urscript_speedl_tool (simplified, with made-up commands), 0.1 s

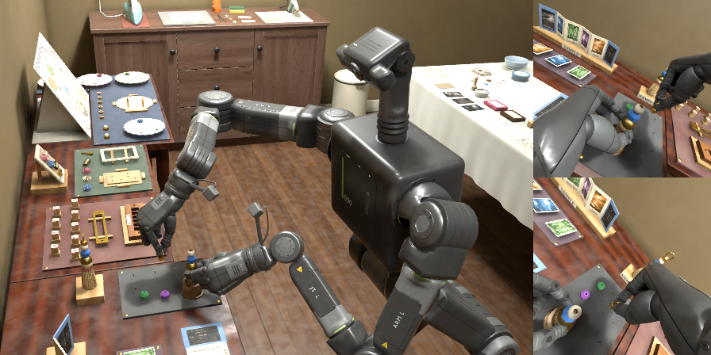R -208 804 1098, 0 100 0, -83 0 -56, 0, tips 14 40 124, 17 48 125, 7 45 64, -10 42 57, -22 41 52. L -128 834 1071, -70 50 51, 59 -1 81, 8, tips 15 -31 124, 15 -63 125, 6 -45 63, -10 -41 57, -21 -41 52. Base. Camera 1708, 2 48 88, 100 -4 0

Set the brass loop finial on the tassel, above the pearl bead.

right: speedl(in_tool([0.069, -0.054, -0.096, 0.00, 0.00, -0.68]), a=5)
right: rq_move(255)
right: set_thumb([0.000, 0.000, 0.000])
right: set_index([0.000, 0.000, 0.000])
right: set_middle([0.000, 0.000, 0.000])
right: set_ring([-0.010, 0.009, -0.006])
right: set_little([0.000, 0.000, 0.000])
left: speedl(in_tool([0.000, 0.000, 0.000, 0.00, 0.00, 0.00]), a=5)
left: rq_move(255)
left: set_thumb([0.000, 0.000, 0.000])
left: set_index([0.000, 0.000, 0.000])
left: set_middle([0.000, 0.000, 0.000])
left: set_ring([0.000, 0.000, 0.000])
left: set_little([-0.005, -0.012, -0.010])
set_base([0.000, 0.000, 0.00])
